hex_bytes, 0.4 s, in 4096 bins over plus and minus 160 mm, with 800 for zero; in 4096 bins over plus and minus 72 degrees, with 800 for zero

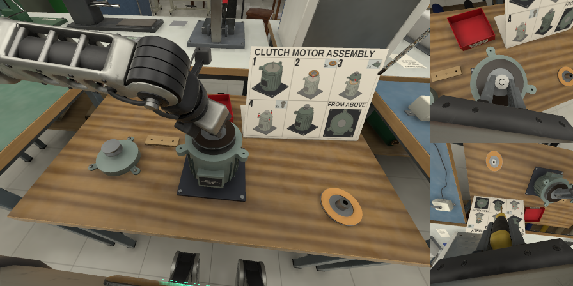R 295 16 247, 0 96 29, -96 9 -26, 29. L -5 284 278, 28 86 43, 83 0 -56, 26. Base. Head 6 51. Camera 489, 0 78 63, 100 0 0

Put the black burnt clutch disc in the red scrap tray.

800800800800800800FEDA986CA6CD8227F37C0DC0800800800800800
